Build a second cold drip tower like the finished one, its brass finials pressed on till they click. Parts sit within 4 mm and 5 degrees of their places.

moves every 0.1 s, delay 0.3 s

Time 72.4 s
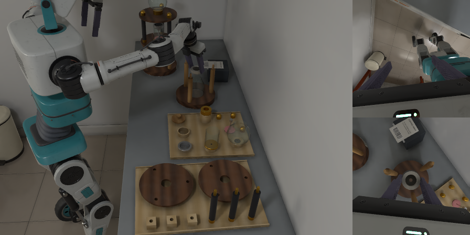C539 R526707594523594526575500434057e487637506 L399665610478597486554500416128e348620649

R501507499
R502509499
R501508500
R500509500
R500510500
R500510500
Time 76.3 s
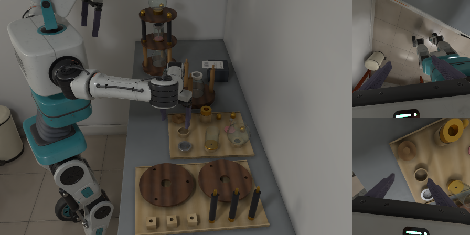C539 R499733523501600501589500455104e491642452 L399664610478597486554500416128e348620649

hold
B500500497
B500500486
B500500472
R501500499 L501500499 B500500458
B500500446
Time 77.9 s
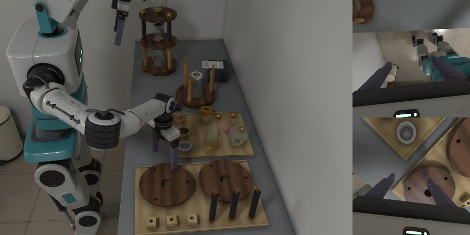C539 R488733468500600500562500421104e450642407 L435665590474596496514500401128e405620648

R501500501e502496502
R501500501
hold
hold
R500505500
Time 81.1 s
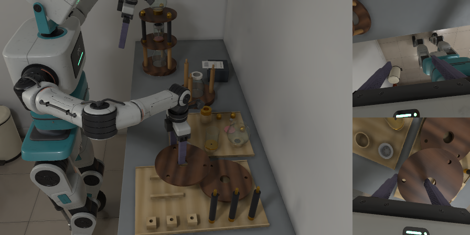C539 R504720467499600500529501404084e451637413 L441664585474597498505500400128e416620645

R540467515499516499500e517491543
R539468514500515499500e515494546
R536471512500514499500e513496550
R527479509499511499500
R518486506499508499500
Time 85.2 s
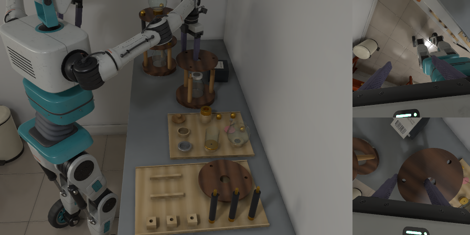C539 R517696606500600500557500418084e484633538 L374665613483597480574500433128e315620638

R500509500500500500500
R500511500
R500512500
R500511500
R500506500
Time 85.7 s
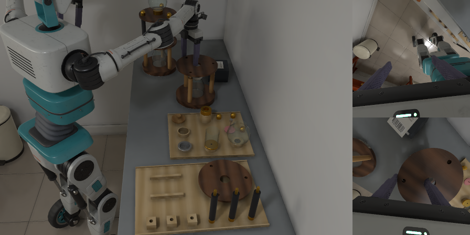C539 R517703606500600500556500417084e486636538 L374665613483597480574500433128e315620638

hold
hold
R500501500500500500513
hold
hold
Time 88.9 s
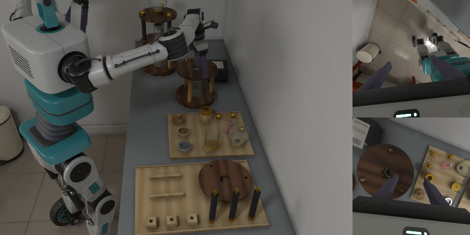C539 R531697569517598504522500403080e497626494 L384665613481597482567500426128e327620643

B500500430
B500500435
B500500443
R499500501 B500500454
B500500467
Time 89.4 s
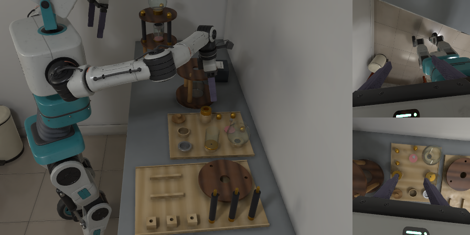C539 R539697525517598499496500400080e486626462 L408665606477596488546500411128e361620651

R500500502 L499500501 B500500481
hold
R500500502
hold
hold
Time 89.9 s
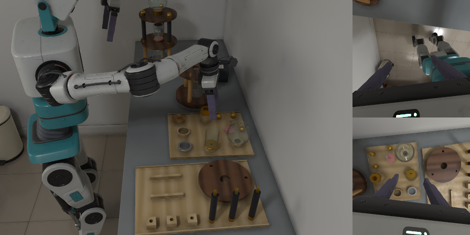C539 R538697499517598497480500402080e476626445 L422665600475596492531500405128e382620651

L500500500
R500500499
hold
hold
R500506500
R500513500
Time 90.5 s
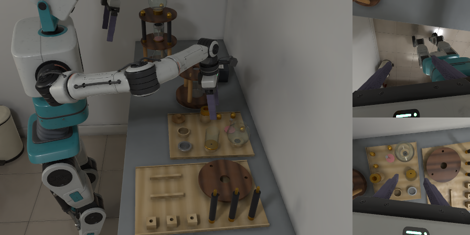C539 R538697500517598496480500402080e476626446 L421665600475597492531500405128e382620651

R500522499
R500528500
R500532500
R501531500
R500524499
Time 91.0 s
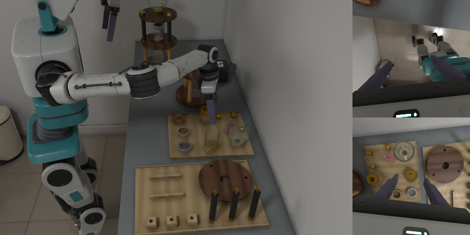C539 R538704499517598496480500402080e477629446 L421665600475597492531500405128e382620651

R500515499
R500507500
hold
hold
hold
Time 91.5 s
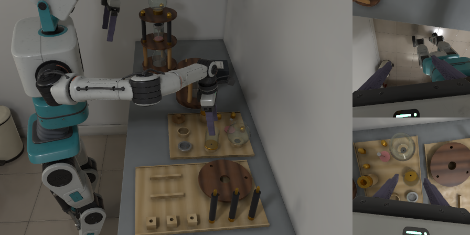C539 R538717499517598496480500402080e478635446 L421665600475597492531500405128e382620651

R500506500
R500512500
R501519499
R501522499
R500519500
R500513501
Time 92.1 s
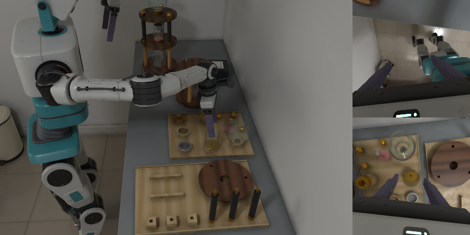C539 R538720499517598496480500402080e479637446 L421665600475597492531500405128e382620651

R500508500
hold
hold
R500500500501500500470
hold
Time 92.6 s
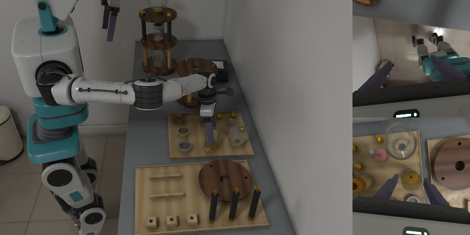C539 R538729499517598496480500402080e479641447 L421665600475597492531500405128e382620651

hold
hold
hold
hold
R500499500
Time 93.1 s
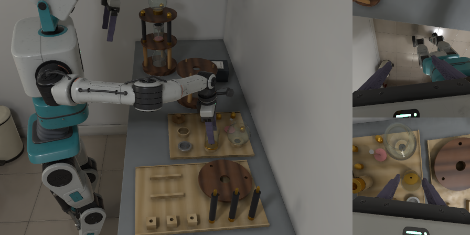C539 R538729499517599497480501402060e479641447 L421665600475597492531500405128e382620651

R500493500500500500492
R500484500
R500474500e498484499
R500465501e496481497
R500457501e496481498
R500452500
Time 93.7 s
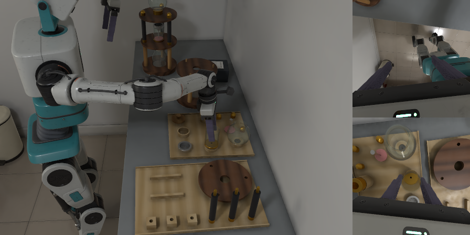C539 R538726499517599497480500402057e479640446 L422665600475597492531500405128e382620651

R500450500
R501451502499501500500
R504456508499506500500
R507463514500512500500
R509472517500514499500
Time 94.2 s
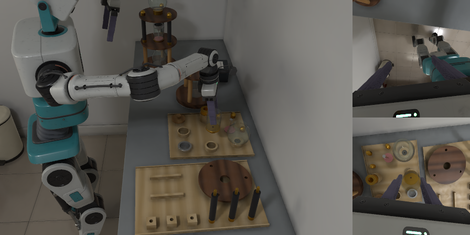C539 R538703499517599497480501402057e477629445 L421665600475597492531500405128e382620651

R509480517500514499500
R507487513500510500500
R504492508500506500500
R502496504
R501498501500501499500
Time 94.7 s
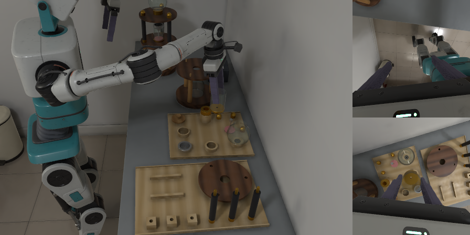C539 R541684506516598493461500408057e477622458 L421665600475597492531500405128e382620651

hold
hold
hold
R499500500
B500500503
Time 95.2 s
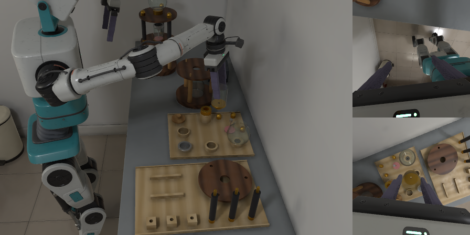C539 R543682508516598492456500410057e477622462 L421665600475597492531500405128e382620651

B500500513
B500500528
R500499502 L499500501 B500500542
R499499503 B500500554
R499499502 L499500501 B500500562
B500500568
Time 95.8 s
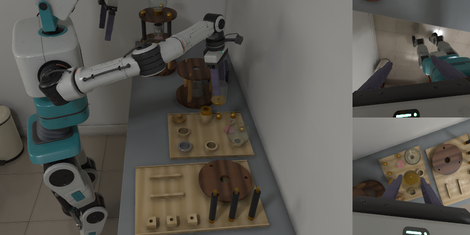C539 R543683518516598493461500408057e480622466 L417665603476597490537500407128e376620652

L499500500 B500500572
B500500572
B500500568
R500499500 B500500561
B500500552
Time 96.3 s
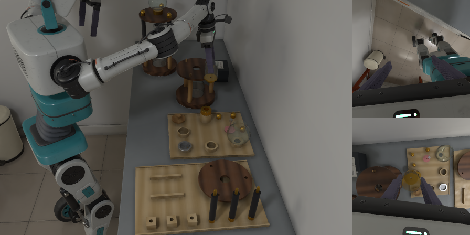C539 R539683556517598497482500402057e489622494 L397665610479597485556500417128e344620648

B500500541
R501499499 B500500528
R501499498 L501500500 B500500514
R501499497
L501500499
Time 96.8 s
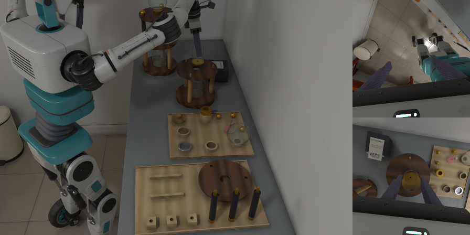C539 R526683593518598501505500400057e492622520 L375665613483597481574500433128e317620639

R500499500
L500500500
hold
hold
R501505499
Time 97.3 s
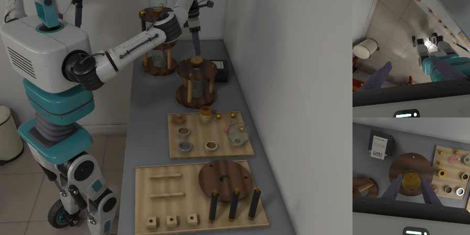C539 R525682594518598501507500400057e492622521 L374665613483597480575500434128e314620638

R501511499
R501512499
R501510499
R501508499
R500507500
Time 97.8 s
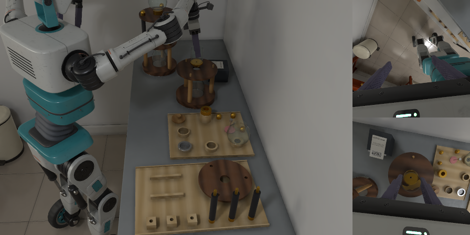C539 R525686594518598501507500400057e493623521 L374665613483597480575500434128e314620638

R500508500
R500509500
R500506500
hold
hold
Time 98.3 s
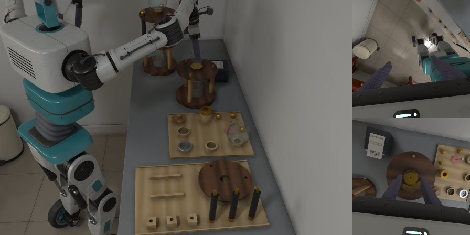C539 R526690594518598501507500400057e494625521 L374665613483597480575500434128e314620638

R500501500500500500513
hold
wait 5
R500501500
R500499500
R500491500
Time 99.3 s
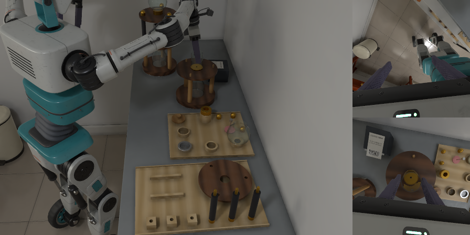C539 R526692594517598502507500400070e494626521 L374665613483597480575500434128e314620638

R500482500
R500471500
R500462499
R503459495500501500500
R507466488500503500466
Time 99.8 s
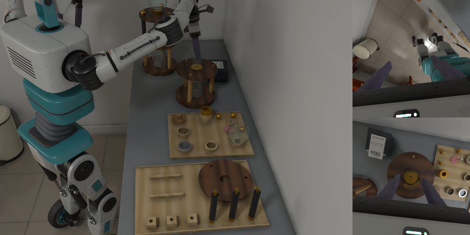C539 R526687594518598502507500400070e494624521 L374665613483597480575500434128e314620638

R513489476500508500500
R518513466500513500500
R521527460499514500500
R522529459500514501500e513507466
R522528459500514501500e511509468
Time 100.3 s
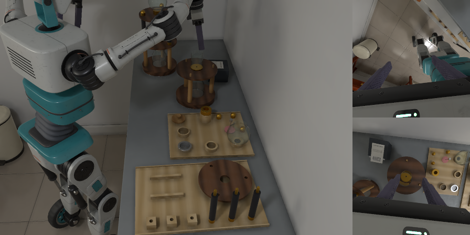C539 R530673586518598500498501400070e492618518 L374665613483597480575500434128e314620638

R521527459500514500500
R521529459499514500500
R521528459499514500500
R522528460500514500500
R522528460500514500500
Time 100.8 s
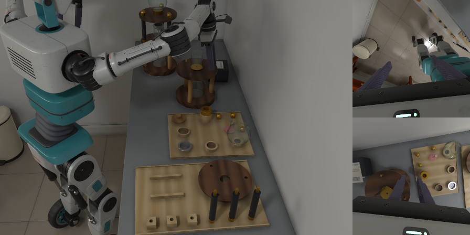C539 R542688564517598496471501404036e500623500 L374665613483597480575500434128e314620637

R521528459500514500500
R520527460500514500500
R518527464499515500500
R515527471500514500500e502510492
R512533478500508500500e501510494
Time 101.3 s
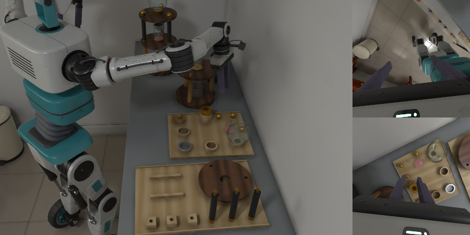C539 R554704542515599491447500415036e503631486 L374665613483597480575500434128e314620637

R509538483
R506532490
R503522496500500499500
R500510500
R499503500
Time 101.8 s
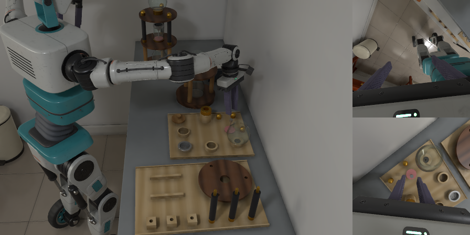C539 R561722528512599488434499425036e504638481 L374665613483597480575500434128e314620638

hold
hold
R500506500
R500513499
R501515499
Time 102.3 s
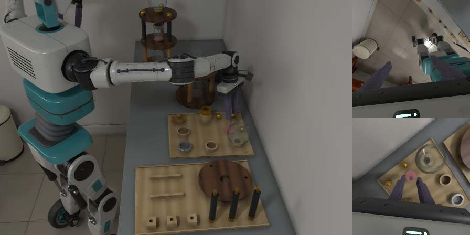C539 R561726528513598489434500425036e504641481 L374665613483597480575500434128e314620638

R501514499
R500509500500501500500
hold
hold
R500500500500500500472
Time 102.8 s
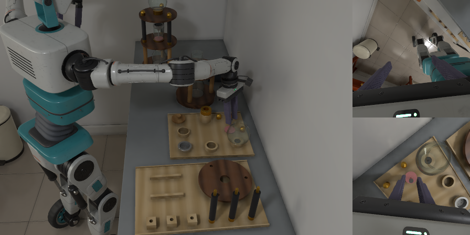C539 R561732527513598488434500425036e504643482 L374665613483597480575500434128e314620638

hold
hold
hold
hold
hold
R500499500500499500495
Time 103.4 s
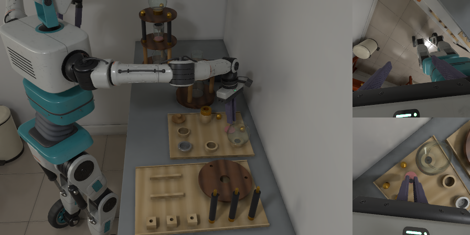C539 R561733527513598488433500426013e504643482 L374665613483597480575500434128e314620638

R500492500
R500482500
R500468500
R500457501
R497451505
R494450511e497478504
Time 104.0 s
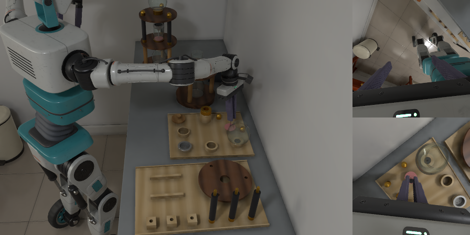C539 R561727527513598488434500425013e504642481 L374665613483597480575500434128e314620638

R490456519499495501500
R486462526499489501500
R483468533500486500500
R480470538500486500500
R479470540500487500500
